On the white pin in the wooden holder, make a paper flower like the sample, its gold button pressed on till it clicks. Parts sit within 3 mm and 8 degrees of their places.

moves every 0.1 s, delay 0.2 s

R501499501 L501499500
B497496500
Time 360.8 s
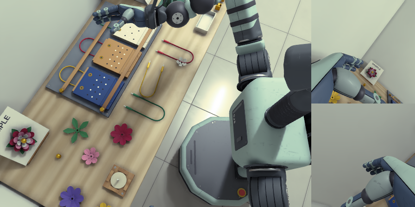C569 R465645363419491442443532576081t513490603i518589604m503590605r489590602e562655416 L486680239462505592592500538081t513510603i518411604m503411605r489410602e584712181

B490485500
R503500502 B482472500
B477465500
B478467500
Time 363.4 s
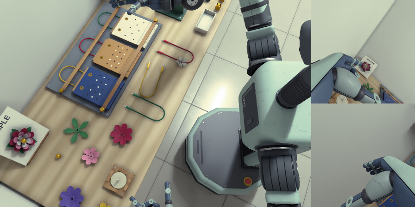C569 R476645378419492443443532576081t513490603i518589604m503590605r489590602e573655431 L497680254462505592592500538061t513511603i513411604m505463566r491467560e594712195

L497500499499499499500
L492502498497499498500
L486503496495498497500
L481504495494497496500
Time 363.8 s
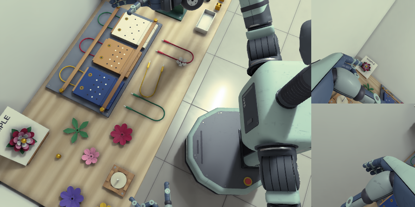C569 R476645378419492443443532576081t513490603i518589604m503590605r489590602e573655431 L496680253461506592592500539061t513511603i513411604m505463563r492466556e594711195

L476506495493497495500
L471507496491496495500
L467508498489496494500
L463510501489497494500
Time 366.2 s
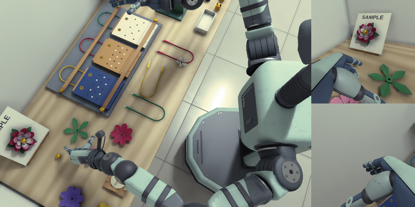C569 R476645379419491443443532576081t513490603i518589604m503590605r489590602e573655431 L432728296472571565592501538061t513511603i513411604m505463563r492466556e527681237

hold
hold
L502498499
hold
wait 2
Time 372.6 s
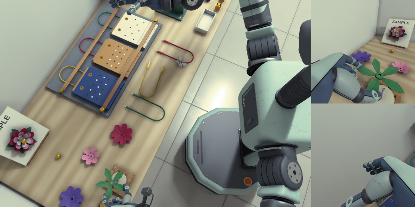C569 R476645378419492443443532576081t513490603i518589604m503590605r489590602e573655431 L469722255466565568590501543038t514496604i513428605m506462554r492464548e568687199

L504506504
L501506502
L500505501
L499505501
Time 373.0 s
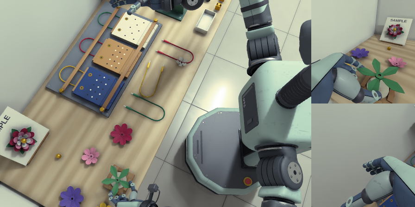C569 R476645378419492443443532576081t513490603i518589604m503590605r489590602e573655431 L472724258466565568590501544038t514496604i513428605m506462554r492464548e569688198

L499504501
L500504500
L501503500
hold
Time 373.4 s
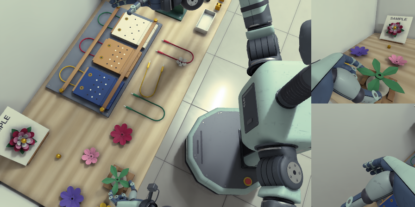C569 R476645378419492443443532576081t513490603i518589604m503590605r489590602e573655431 L472727258467565568590501543038t514496604i513428605m506462554r492464548e569689198

hold
hold
L501500500t500496500i500504500
L501501500t500499500i500501500
L501503500t500501500i500499500
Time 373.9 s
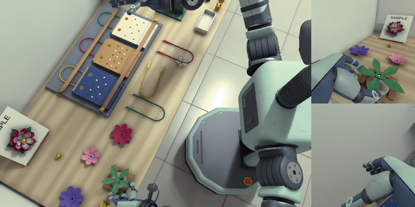C569 R476645378419492443443532576081t513490603i518589604m503590605r489590602e573655431 L472728258467565568590501543038t514496604i513428605m506462554r492464548e569689198

L501505501
L500506501
L500506501
L501507500t500501500i500498500
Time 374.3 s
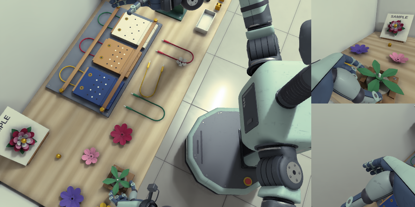C569 R476645378419492443443532576081t513490603i518589604m503590605r489590602e573655431 L472729258466565568590501544041t513497604i512426605m506462554r492464548e569689198

L501506500
L501503500t500505500i500494500m500500501r500500501
Lt500504500m500501504r500501504
Lt499502500m500501506r500502505
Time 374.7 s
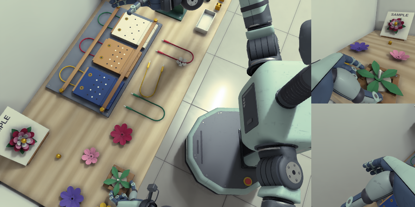C569 R476645378419492443443532576081t513490603i518589604m503590605r489590602e573655431 L472732258466565568590501543043t513499604i512425605m506462554r492464548e568690198

Lm500501506r500501505
hold
Lm500500502r500500502
Lm500500501
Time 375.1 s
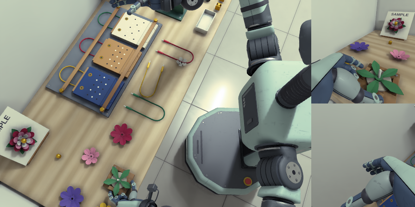C569 R476645378419492443443532576081t513490603i518589604m503590605r489590602e573655431 L472732258467565568590501543048t512502604i512420605m506464560r492466553e568690198

hold
Lr500500501
Lm500500501
L501498501
L501490500
L501480501
L501473504499502500500t500501500i500499500
L501472510497504499500e492491504
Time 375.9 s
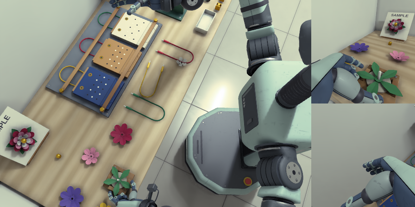C569 R476645378419492443443532576081t513490603i518589604m503590605r489590602e573655431 L472730258466565568590501544047t512502604i512420605m506464563r492466556e568690198

L500479526494507498500t500503500i500497500e479488510
L499489543492510498500t501500500i500500501e468482517
L499499553492510498500t500503500i500497500
L499505554492510498500t500501500i501500500
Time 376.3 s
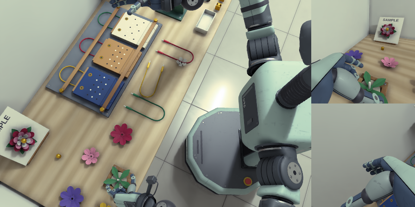C569 R476645378419492443443532576081t513490603i518589604m503590605r489590602e573655431 L472720265473569567593501536051t512504604i512418605m506464563r492466556e565686200

L500509551492509497500t500504500i501497500
L500511545493508497500t500501500i500499500
L500511535495506498500t500502500i500497500
L501508523497504499500
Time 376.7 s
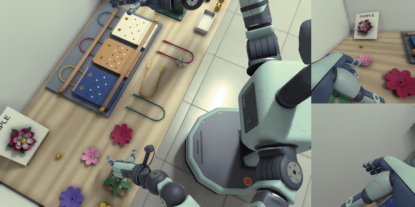C569 R476646378419492443443532576081t513490603i518589604m503590605r489590602e573655431 L471723287485578561597501523055t513507604i513415605m506464563r492466556e550678210

L501504512
L501500503500501501500
hold
L501499499
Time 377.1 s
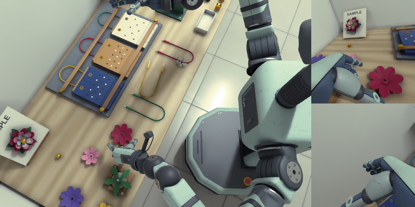C569 R476646379419492443443532576081t513490603i518589604m503590605r489590602e573655431 L471727296489580559598500518057t512508604i513414605m506464563r492466556e542675218

hold
hold
L499503507
L498507514
L498511517
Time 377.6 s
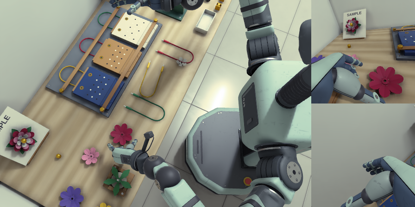C569 R476645379419491443443532576081t513490603i518589604m503590605r489590602e573655431 L471726296489580559598501518057t512508604i513414605m506464563r492466556e542675218

L498512517
L499511512
L500510506
L500509502
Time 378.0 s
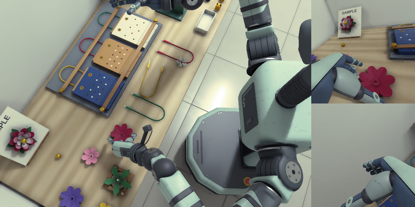C569 R476646379419492443443532576081t513490603i518589604m503590605r489590602e573655431 L470731303489580559598501517057t512508604i513413605m506464563r492466556e538676222

L500508500e496508502
L501505500e498506500
Le499503500
L501499500500500500500
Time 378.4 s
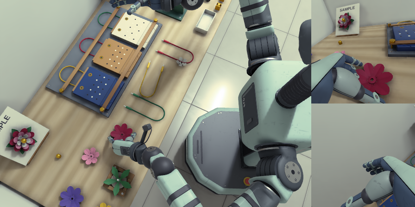C569 R476646379419492443443532576081t513490603i518589604m503590605r489590602e573655431 L469735303489580559598501518057t512508604i513413605m506464563r492466556e536678224

Lt500497501i500504501
Lt500494501i500507501
Lt500491500i500510500
Lt500490500i500505500
Lt500498499i500504499
